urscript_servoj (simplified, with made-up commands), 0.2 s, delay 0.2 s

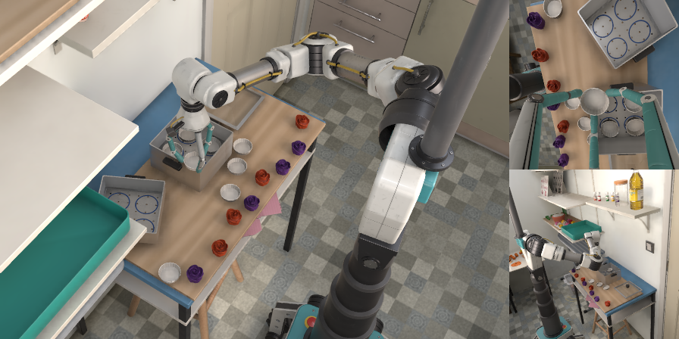R joints 58 35 -65 108 71 -100 112, 529 -104 148, -6 7 -100, 69 -72 -9, 53, tips 0 -33 199, 29 16 199, -29 17 199. Torso joints 439. Base. Camera 53 949 1640, 17 -58 -79, -92 -38 8
servoj([1.0112, 0.6105, -1.1365, 1.8936, 1.2408, -1.7527, 1.9624])
rq_move(177)
set_thumb([0.000, -0.033, 0.199])
set_index([0.029, 0.016, 0.199])
set_middle([-0.029, 0.017, 0.199])
set_torso([0.439])
set_base([0.000, 0.000, 0.0000])

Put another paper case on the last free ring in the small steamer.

servoj([0.9944, 0.6844, -1.1197, 1.8444, 1.2341, -1.7021, 1.9661])
rq_move(182)
set_index([0.027, 0.015, 0.199])
set_middle([-0.027, 0.016, 0.199])
set_base([0.000, 0.000, 0.0002])
